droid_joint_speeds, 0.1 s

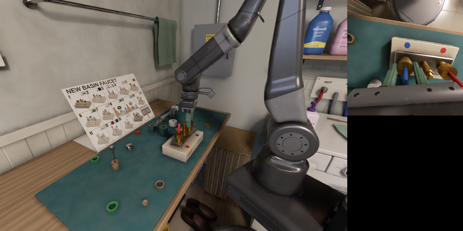R joints -28 22 108 0 50 -12, 406 108 108, 0 0 -100, -64 77 0, 35. Torso joints 485. Base. Camera -89 521 441, 76 -50 -42, -55 -83 0

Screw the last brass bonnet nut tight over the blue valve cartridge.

[0.00, 0.00, 0.00, 0.00, 0.00, 1.96, 1.00, 0.000, 0.000, 0.000, 0.00]
